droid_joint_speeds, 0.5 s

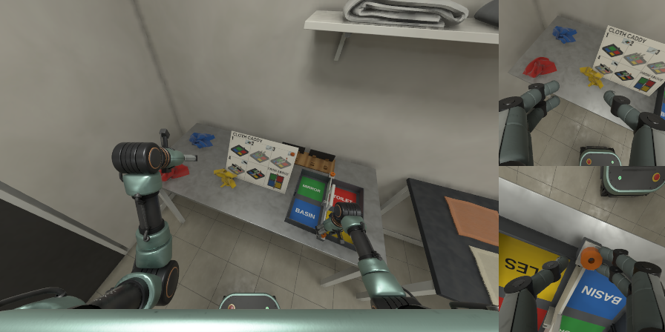R joints 2 19 79 19 -81 -96, 417 -370 879, 0 0 -100, -4 100 0, 38, tips 0 -27 145, 12 30 147, -12 26 147. L joints 16 0 132 0 -104 90, 544 239 1271, 69 0 -72, 0 -100 0, 59, tips 0 39 146, 12 -38 147, -12 -38 147. Torso joints 941. Base. Head 0 49. Camera 132 1 1700, 66 0 -75, 0 -100 0

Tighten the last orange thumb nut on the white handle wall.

[0.00, 0.00, -0.01, 0.00, 0.00, -0.04, 0.83, 0.000, 0.004, -0.001, 0.000, 0.004, 0.001, 0.000, -0.003, -0.001, 0.00, 0.00, 0.00, 0.00, 0.00, 0.00, 0.52, 0.000, 0.000, 0.000, 0.000, 0.000, 0.000, 0.000, 0.000, 0.000, 0.000, 0.000, 0.000, 0.000, 0.00, 0.00]
